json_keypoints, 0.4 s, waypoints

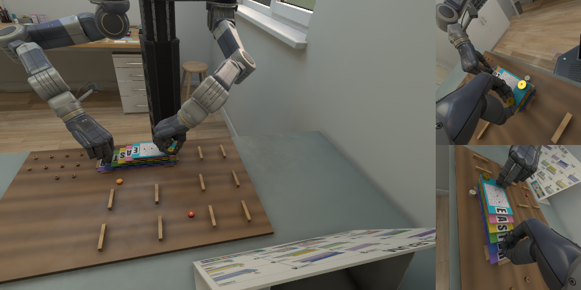R 408 -335 838, 1 1 -100, 82 57 1, 0, tips 15 40 124, 24 48 124, 6 49 125, -10 41 60, -21 40 55. L 484 -152 869, 0 0 -100, 64 77 0, 12, tips 15 -35 123, 24 -63 125, 6 -60 124, -10 -43 56, -22 -42 51. Base. Camera 1000 -305 1311, -67 41 -62, 47 88 8
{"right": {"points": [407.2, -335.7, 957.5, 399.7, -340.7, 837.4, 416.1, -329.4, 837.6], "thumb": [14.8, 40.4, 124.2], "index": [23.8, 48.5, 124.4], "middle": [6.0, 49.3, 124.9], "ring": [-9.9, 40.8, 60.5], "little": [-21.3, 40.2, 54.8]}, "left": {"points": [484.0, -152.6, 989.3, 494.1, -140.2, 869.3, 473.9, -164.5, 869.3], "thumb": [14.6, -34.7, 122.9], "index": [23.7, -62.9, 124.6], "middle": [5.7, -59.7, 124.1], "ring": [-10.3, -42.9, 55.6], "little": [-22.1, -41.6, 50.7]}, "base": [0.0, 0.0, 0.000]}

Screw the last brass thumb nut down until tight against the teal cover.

{"right": {"points": [406.8, -335.9, 952.6, 398.2, -341.4, 832.6, 414.7, -330.1, 832.6], "thumb": [14.7, 43.5, 122.3], "index": [23.9, 48.5, 124.5], "middle": [5.9, 48.1, 124.3], "ring": [-10.0, 40.5, 60.5], "little": [-20.9, 40.2, 54.8]}, "left": {"points": [484.5, -152.8, 988.6, 490.7, -144.8, 868.6, 477.5, -160.4, 868.6], "thumb": [10.8, -56.9, 113.8], "index": [21.4, -51.5, 120.9], "middle": [5.3, -50.6, 120.3], "ring": [-10.6, -42.3, 56.1], "little": [-21.7, -41.5, 50.7]}, "base": [0.0, 0.1, 0.000]}
